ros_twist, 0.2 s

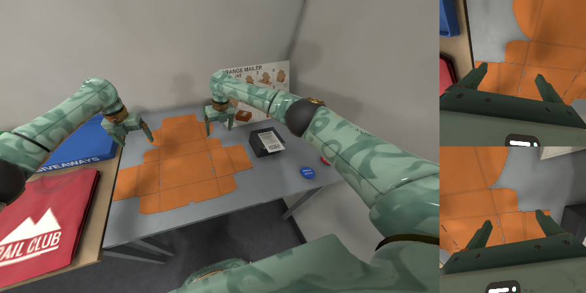R 619 -149 99, 0 5 -100, 8 -100 -5, 93. L 621 190 122, 1 -6 -100, -10 -99 6, 102. Base. Head -16 49. Camera 149 -21 549, 63 -18 -76, -27 -96 0

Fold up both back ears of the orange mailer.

right_twist: {linear: {x: 0.005, y: 0.020, z: -0.230}, angular: {x: 0.00, y: 0.00, z: -0.04}}
right_gripper: {position: 0.053}
left_twist: {linear: {x: 0.000, y: 0.000, z: -0.186}, angular: {x: 0.05, y: 0.00, z: -0.02}}
left_gripper: {position: 0.062}
cmd_vel: {linear: {x: 0.000, y: 0.000}, angular: {z: 0.00}}
head: {pan: 0.00, tilt: 0.00}
